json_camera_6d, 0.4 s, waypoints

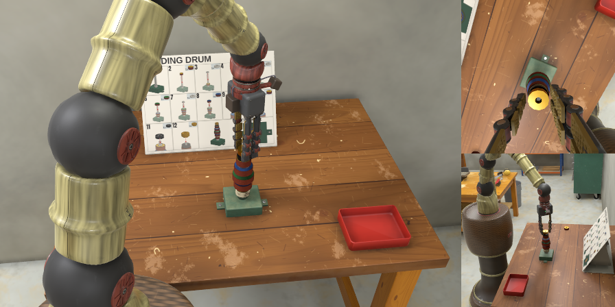R 34 -17 1228, -1 77 64, 52 55 -65, 41. Camera 1783, 1 -77 -64
{"arm": {"position": [0.034, -0.017, 1.228], "rotation": [0.854, -0.322, 0.409, 0.520, 0.548, -0.655], "gripper": 0.041}}

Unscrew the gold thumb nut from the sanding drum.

{"arm": {"position": [0.034, -0.018, 1.228], "rotation": [0.944, 0.220, -0.248, -0.331, 0.601, -0.728], "gripper": 0.041}}
